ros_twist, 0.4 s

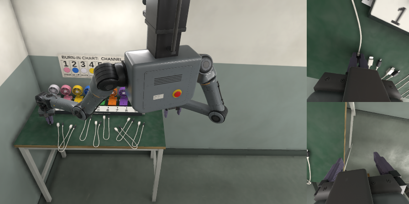R 219 -235 76, 0 0 -100, 0 -100 0, 94. L 448 598 28, 0 0 -100, -16 -99 0, 11. Base. Camera -795 378 1133, 71 -32 -63, -36 -93 7

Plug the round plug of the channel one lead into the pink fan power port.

right_twist: {linear: {x: 0.000, y: 0.000, z: 0.000}, angular: {x: 0.00, y: 0.00, z: 0.00}}
right_gripper: {position: 0.094}
left_twist: {linear: {x: -0.006, y: 0.004, z: 0.002}, angular: {x: 0.00, y: 0.00, z: -0.69}}
left_gripper: {position: 0.000}
cmd_vel: {linear: {x: 0.000, y: 0.000}, angular: {z: 0.000}}
